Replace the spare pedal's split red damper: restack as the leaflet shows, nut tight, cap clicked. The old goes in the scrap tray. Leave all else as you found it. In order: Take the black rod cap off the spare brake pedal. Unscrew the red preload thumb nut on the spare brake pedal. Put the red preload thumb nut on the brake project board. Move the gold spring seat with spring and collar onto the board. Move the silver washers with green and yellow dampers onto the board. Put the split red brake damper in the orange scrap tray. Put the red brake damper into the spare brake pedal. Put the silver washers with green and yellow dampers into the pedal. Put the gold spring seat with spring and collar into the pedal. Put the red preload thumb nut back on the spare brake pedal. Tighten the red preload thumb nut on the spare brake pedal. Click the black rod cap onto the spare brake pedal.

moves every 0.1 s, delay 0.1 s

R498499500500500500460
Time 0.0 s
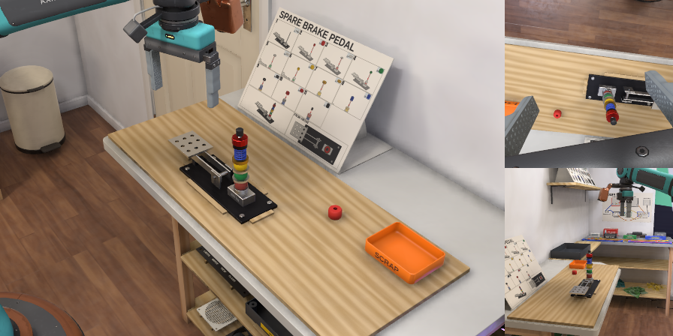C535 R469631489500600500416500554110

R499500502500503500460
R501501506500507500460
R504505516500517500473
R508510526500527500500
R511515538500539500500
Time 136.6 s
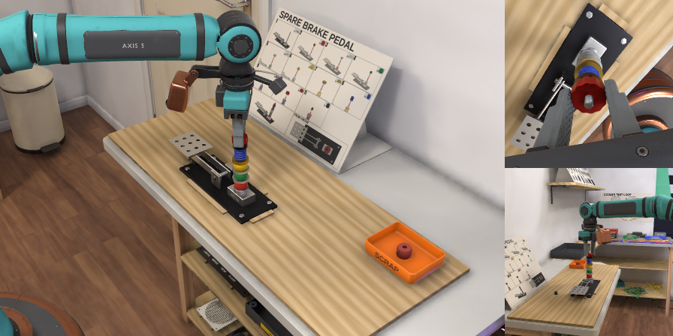C535 R491681533500600500486500401032

R499498500500569500500
R499498499500573500500
R499499499500574500500
R499499499500574500500
R499499499500574500500
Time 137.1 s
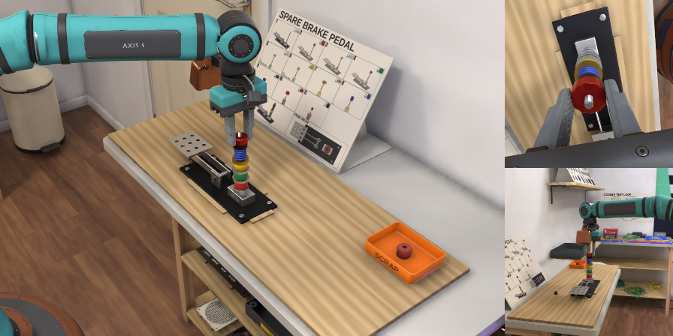C535 R491681533500600500413500451032

R499499500500574500500
R499499500500574500500
R499499500500574500500
R499499500500574500500
R499499499500575500500
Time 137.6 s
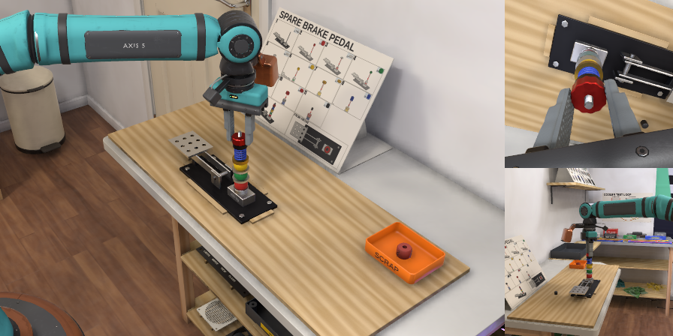C535 R491681533500600500413500549032

R499499499500575500500
R499499499500575500500
R498499500500574499500
R498499500500574499500
R498499500500574500500
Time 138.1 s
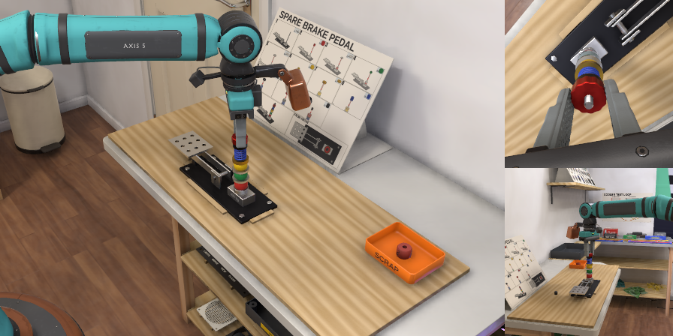C535 R492681533500600500498500600032

R498499500500574500500
R499499500500574500500
R499499500500574500500
R499499500500575500500
R499499500500575500500
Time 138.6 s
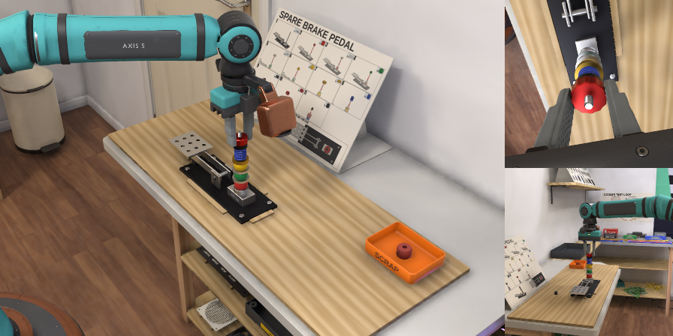C535 R491681533500600500584500554032

R499499500500575500500
R499499500500574500500
R499499500500574500500
R499499500500573500500
R499499500500565500500
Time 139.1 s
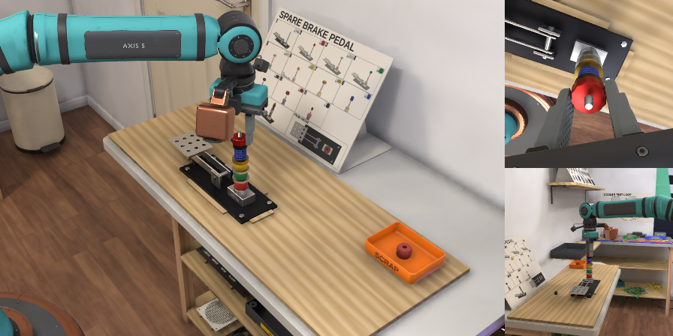C535 R491681533500600500589500455032

R499499500500553500510
R499499500500535500500
hold
hold
R498498499501500499500
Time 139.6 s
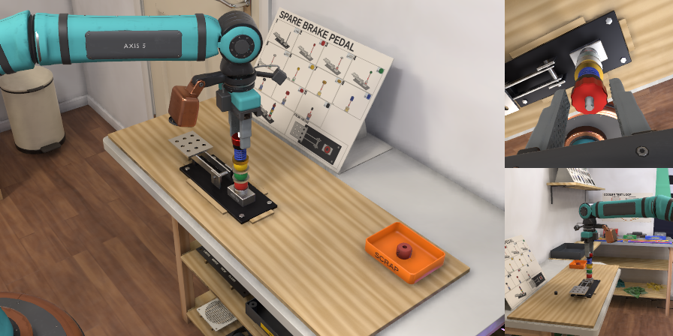C535 R492681533500600499541500409042

R498498499501487499500
R498498499500472500500
R499498500500453500500
R499499500500440500500
R499499500500431500500
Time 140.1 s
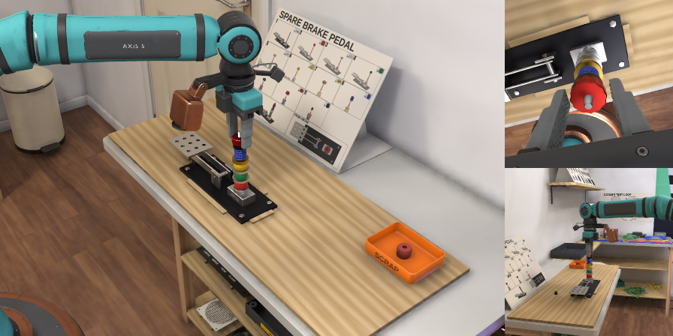C535 R491681533500600500561500420042

R498498500500428500500
R498498500500426499500
R498498500500426499500
R499499500500425499500
R499499499500426499500
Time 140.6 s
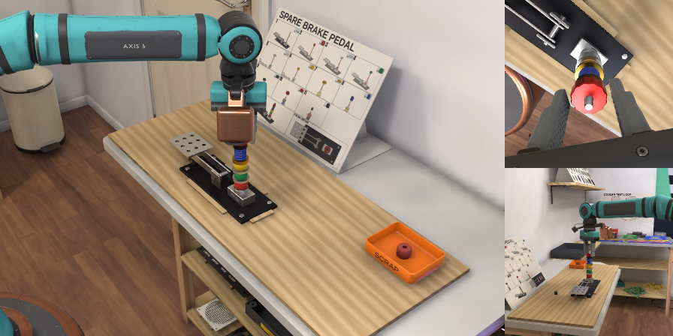C535 R491681533500600500600500506042

R499499499500426499500
R498498499500426499500
R498498500500426500500
R499498500500425500500
R499499500500425500500
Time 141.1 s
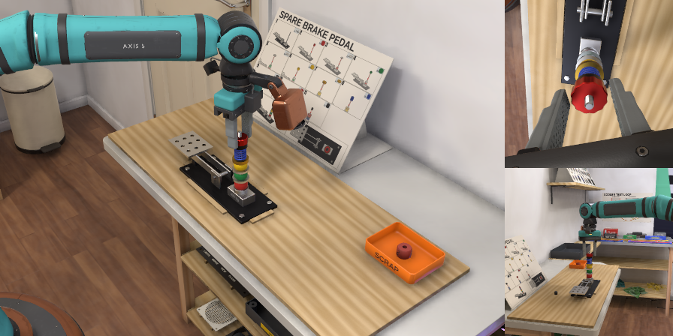C535 R491681533500600500546500589042

R499499499500426499500
R498499499500426499500
R498498499500426500500
R499498500500426500500
R499498500500426500500
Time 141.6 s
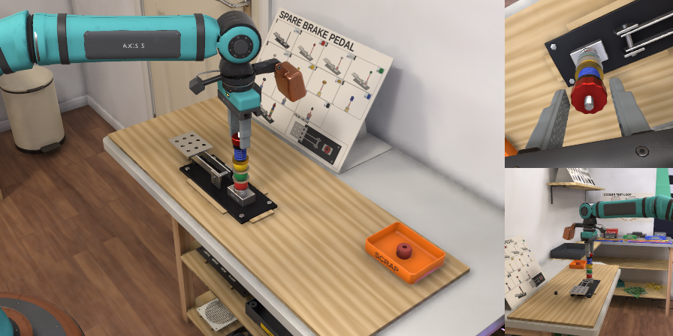C535 R491681533500600499447501585042

R499499500500426500500
R499499500500426500500
R499499499500425501500
R499498499500425501500
R499498499500426501500
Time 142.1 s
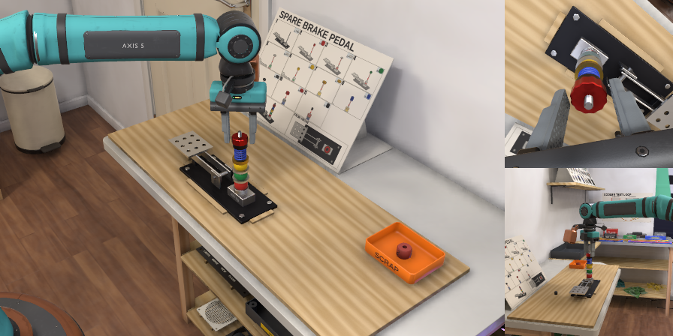C535 R491681533501600500400501498042

R498498500500426500500
R498499500500426500500
R498499500500427500500
R499499500500435500500
R499498500500447500500
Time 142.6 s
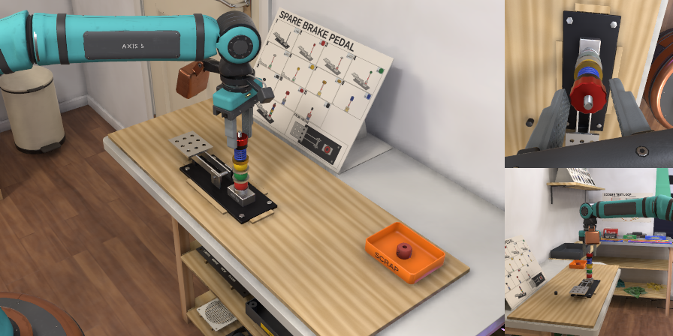C535 R491681533500600500450500413042

R499498500499465500500
hold
hold
hold
hold
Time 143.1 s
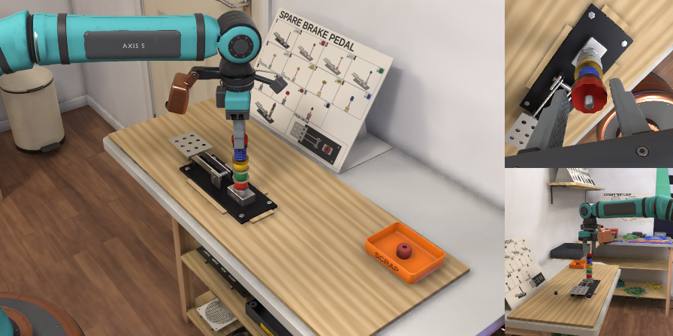C535 R491681533500600500497500400042

hold
R499499499500500500460
R499499499500500500460
R499499500500500500464
hold
R498499500500507500500
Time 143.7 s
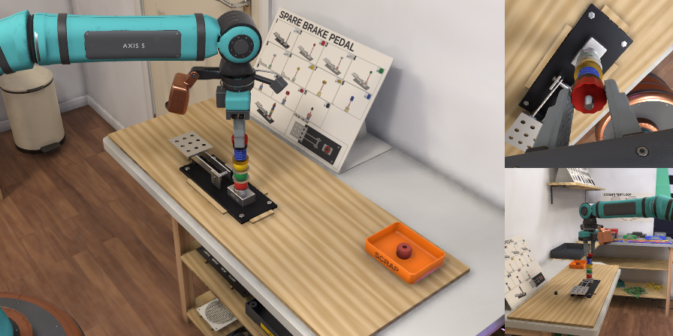C535 R491681533500600500497500400033

R498499500500520500500
R498499500500537500500
R498499500501554500500
R499499500501565500500
R499499500501571500500
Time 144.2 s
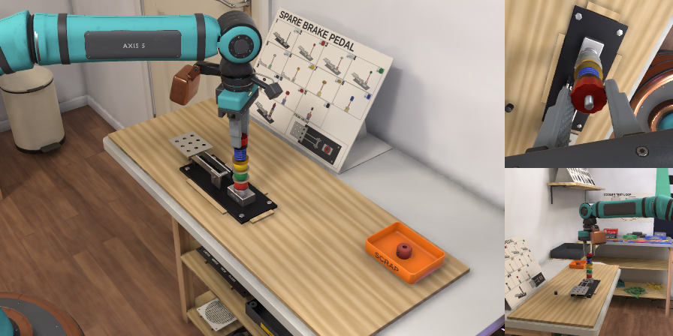C535 R491681533500600500457500410033

R499499500501573500500
R499499500500574500500
R499499500500574499500
R499499500500575499500
R499499500500575499500
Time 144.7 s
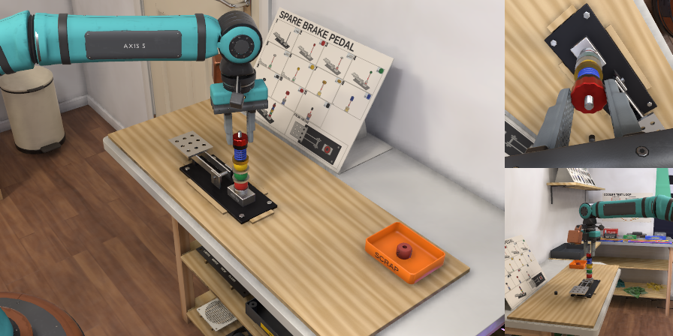C535 R491681533500600500401500489033

R499499500500575499500
R499499500500574499500
R499499500500574499500
R499499500500574499500
R499499500500574499500
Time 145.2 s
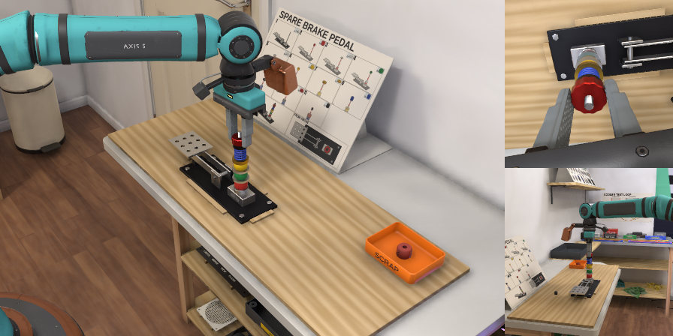C535 R491681533500600500440500580033

R499499500500574499500
R499499500500574500500
R499499500500575500500
R499499500500575500500
R499499500500574500500
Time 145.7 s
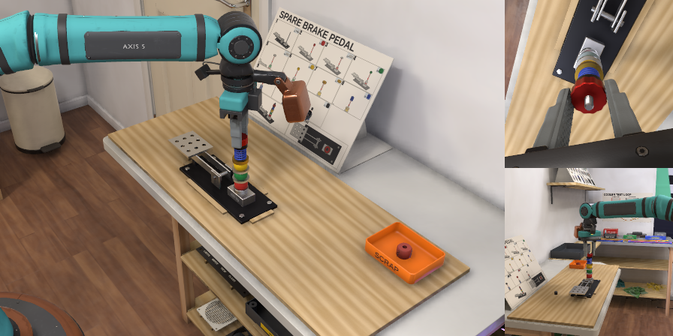C535 R491681533500600500538500593033

R499499500500574500500
R499499500500574500500
R499499500500574500500
R499499499500574500500
R499499499500575500500
